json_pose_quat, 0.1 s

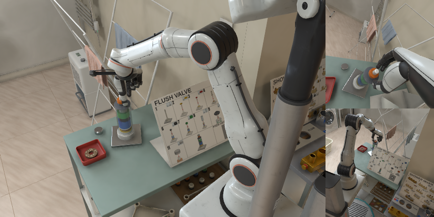R 716 -1 228, 0 0 -100, 78 -63 0, 48, tips 21 32 177, 34 101 178, 9 101 178, -14 57 94, -31 55 85. Base. Camera -233 575 1035, 60 -50 -62, -65 -76 -3
{"arm": {"position": [0.716, -0.001, 0.228], "rotation": [0.001, -0.903, -0.429, 0.002], "gripper": 0.048, "thumb": [0.021, 0.032, 0.177], "index": [0.034, 0.101, 0.178], "middle": [0.009, 0.101, 0.178], "ring": [-0.014, 0.057, 0.094], "little": [-0.031, 0.055, 0.085]}, "base": [0.000, 0.000, 0.000]}

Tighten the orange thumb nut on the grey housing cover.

{"arm": {"position": [0.721, 0.009, 0.229], "rotation": [0.003, -0.848, -0.529, -0.003], "gripper": 0.047, "thumb": [0.021, 0.033, 0.177], "middle": [0.009, 0.099, 0.178], "little": [-0.030, 0.055, 0.085]}}
